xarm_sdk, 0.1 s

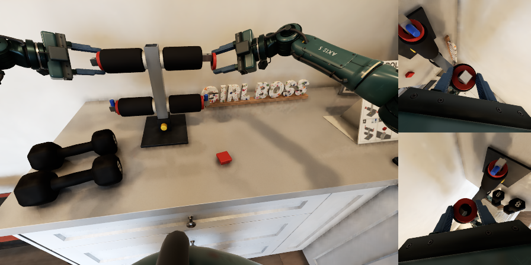R 665 -135 277, 43 83 -36, -64 -1 -77, 52. L 670 233 289, 50 -82 -28, 50 0 87, 52. Base. Head -7 40. Camera 114 -10 443, 76 -9 -64, -12 -99 0
right.set_servo_cartesian([665.2, -135.2, 276.5, -115.1, 31.5, -41.2])
right.set_gripper_position(401)
left.set_servo_cartesian([670.3, 233.3, 288.9, 108.0, 24.2, 38.9])
left.set_gripper_position(401)
base.move(0.0, 0.0, 0.0)
head.move(-6.9, 40.0)

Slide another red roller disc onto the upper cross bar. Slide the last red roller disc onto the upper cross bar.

right.set_servo_cartesian([665.2, -134.6, 276.6, -115.1, 31.5, -41.1])
right.set_gripper_position(327)
left.set_servo_cartesian([670.3, 233.1, 288.8, 108.0, 24.2, 38.8])
left.set_gripper_position(509)
base.move(0.0, -0.1, 0.0)
